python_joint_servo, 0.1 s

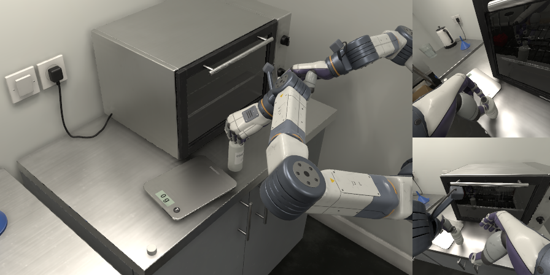R joints 106 6 -71 102 65 -78 111, 462 196 218, 1 63 -77, 100 2 3, 68, tips 15 5 125, 21 89 126, 4 89 125, -12 89 122, -28 90 109. L joints -34 118 54 121 76 -94 121, 504 345 135, 29 -13 -95, -41 -91 0, 5, tips 15 -31 124, 17 -58 125, 7 -45 63, -10 -42 56, -22 -42 51. Torso joints 533. Camera -187 1042 909, 60 -51 -62, -65 -76 0
right.servo_j([1.845, 0.113, -1.245, 1.776, 1.134, -1.354, 1.939])
right.gripper.move(0.068)
right.move_thumb(0.015, 0.005, 0.125)
right.move_index(0.021, 0.089, 0.126)
right.move_middle(0.004, 0.089, 0.125)
right.move_ring(-0.012, 0.089, 0.122)
right.move_little(-0.028, 0.090, 0.109)
left.servo_j([-0.600, 2.055, 0.938, 2.113, 1.334, -1.634, 2.119])
left.gripper.move(0.005)
left.move_thumb(0.015, -0.031, 0.124)
left.move_index(0.017, -0.058, 0.125)
left.move_middle(0.007, -0.045, 0.063)
left.move_ring(-0.010, -0.042, 0.056)
left.move_little(-0.022, -0.042, 0.051)
torso.move(0.533)

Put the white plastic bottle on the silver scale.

right.servo_j([1.846, 0.115, -1.244, 1.778, 1.135, -1.355, 1.939])
right.move_middle(0.004, 0.088, 0.125)
left.servo_j([-0.620, 2.046, 0.921, 2.138, 1.311, -1.615, 2.146])
left.gripper.move(0.000)
left.move_thumb(0.017, -0.047, 0.119)
left.move_index(0.019, -0.043, 0.119)
left.move_ring(-0.011, -0.042, 0.056)
left.move_little(-0.021, -0.041, 0.051)
